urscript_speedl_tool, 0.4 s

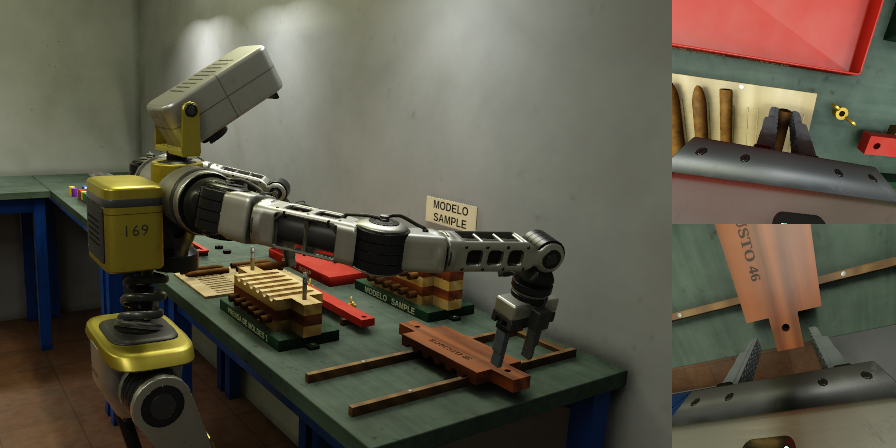R 336 463 1153, -11 98 17, 85 0 53, 68. L -115 480 1856, 17 98 8, 45 -1 -89, 17. Base. Camera 1400, 1 19 98, 100 -3 0

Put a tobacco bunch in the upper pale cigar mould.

speedl(in_tool([0.000, 0.000, 0.000, 0.00, 0.00, 0.00]), a=5) # right
rq_move(98) # right
speedl(in_tool([-0.092, 0.217, -0.117, -0.30, -0.01, 1.55]), a=5) # left
rq_move(221) # left
set_base([0.000, 0.000, 0.000])
